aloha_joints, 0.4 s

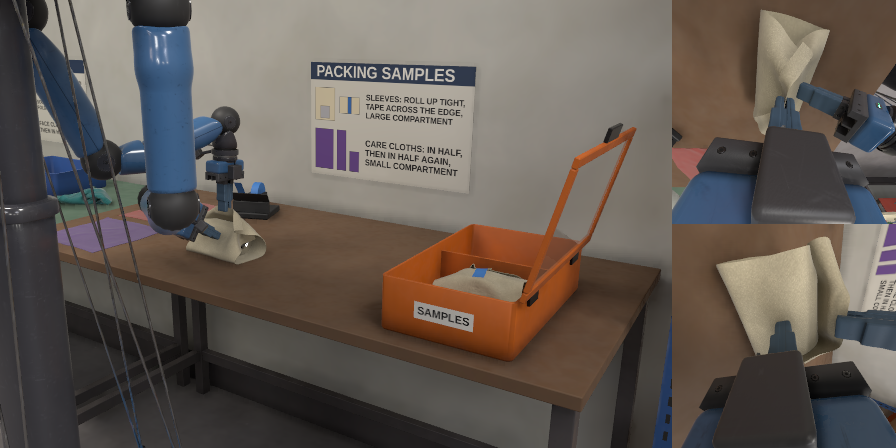R joints -55 -11 97 -52 -62 -16, 424 9 60, 82 -4 -57, 57 -3 82, 0. L joints -28 17 93 2 -114 -64, 468 7 126, -7 1 -100, -100 4 7, 2. Torso joints 766. Base. Camera -814 -1193 560, 80 53 -27, 55 -83 0
[-0.481, 0.301, 1.620, 0.027, -1.981, -1.116, 0.02, -0.966, -0.187, 1.690, -0.908, -1.080, -0.285, 0.00, 0.766, 0.000, 0.000, 0.000]

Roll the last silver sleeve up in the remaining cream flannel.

[-0.486, 0.312, 1.694, -0.021, -1.977, -1.129, 0.02, -0.966, -0.187, 1.690, -0.908, -1.079, -0.285, 0.00, 0.766, 0.000, 0.000, 0.000]
